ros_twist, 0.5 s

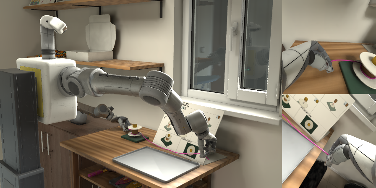R 536 -556 94, 0 0 -100, 100 10 0, 0, tips 19 45 123, 20 55 123, 7 48 67, -11 47 60. L 710 193 16, 9 -67 -73, -99 -14 1, 0, tips 19 -45 123, 20 -56 124, 7 -49 68, -11 -47 60. Base. Camera -669 -1404 673, 67 72 -19, 73 -68 -1

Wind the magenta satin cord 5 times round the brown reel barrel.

right_twist: {linear: {x: -0.019, y: 0.047, z: -0.003}, angular: {x: 0.01, y: 0.01, z: 0.52}}
right_gripper: {position: 0.000}
right_thumb: {thumb_x: 0.000, thumb_y: 0.000, thumb_z: 0.000}
right_index: {index_x: 0.000, index_y: 0.000, index_z: 0.000}
right_middle: {middle_x: 0.000, middle_y: 0.000, middle_z: 0.000}
right_ring: {ring_x: 0.000, ring_y: 0.000, ring_z: 0.000}
left_twist: {linear: {x: 0.000, y: 0.000, z: 0.000}, angular: {x: 0.00, y: 0.00, z: 0.00}}
left_gripper: {position: 0.000}
left_thumb: {thumb_x: 0.000, thumb_y: 0.000, thumb_z: 0.000}
left_index: {index_x: 0.000, index_y: 0.000, index_z: 0.000}
left_middle: {middle_x: 0.000, middle_y: 0.000, middle_z: 0.000}
left_ring: {ring_x: 0.000, ring_y: 0.000, ring_z: 0.000}
cmd_vel: {linear: {x: 0.000, y: 0.000}, angular: {z: 0.000}}
